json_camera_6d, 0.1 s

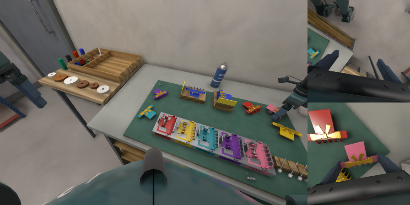R 614 45 558, 1 70 72, 84 -40 37, 100. L -343 0 286, 0 70 72, -100 0 0, 110. Base. Head 0 46. Camera 1309, 0 -70 -72
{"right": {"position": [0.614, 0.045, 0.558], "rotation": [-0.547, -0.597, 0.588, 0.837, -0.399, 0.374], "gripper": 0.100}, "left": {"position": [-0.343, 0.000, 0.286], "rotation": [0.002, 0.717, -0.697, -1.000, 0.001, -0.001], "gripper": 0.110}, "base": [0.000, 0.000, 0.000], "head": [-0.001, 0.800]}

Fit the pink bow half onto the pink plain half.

{"right": {"position": [0.611, 0.021, 0.530], "rotation": [-0.554, -0.593, 0.584, 0.833, -0.404, 0.379], "gripper": 0.093}, "left": {"position": [-0.343, 0.000, 0.285], "rotation": [0.002, 0.718, -0.697, -1.000, 0.001, -0.001], "gripper": 0.110}, "base": [0.000, 0.000, 0.000], "head": [0.000, 0.800]}
